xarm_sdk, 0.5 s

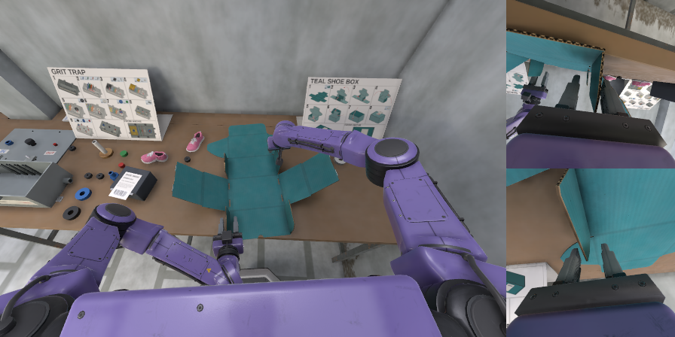R 677 -135 861, 42 2 -91, -6 100 0, 40. L 346 76 848, 91 5 -41, -6 100 0, 40. Base. Head -3 56. Camera 121 -3 1537, 56 -3 -83, -5 -100 0
right.set_servo_cartesian([676.9, -135.1, 861.1, -179.9, 25.0, -176.6])
right.set_gripper_position(359)
left.set_servo_cartesian([345.8, 76.5, 847.7, -179.6, 65.6, -176.2])
left.set_gripper_position(359)
base.move(0.0, 0.0, 0.0)
head.move(-2.8, 56.2)

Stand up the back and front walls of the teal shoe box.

right.set_servo_cartesian([676.8, -134.9, 859.9, -180.0, 25.1, -176.7])
right.set_gripper_position(179)
left.set_servo_cartesian([345.0, 76.7, 845.9, -179.6, 66.2, -176.7])
left.set_gripper_position(179)
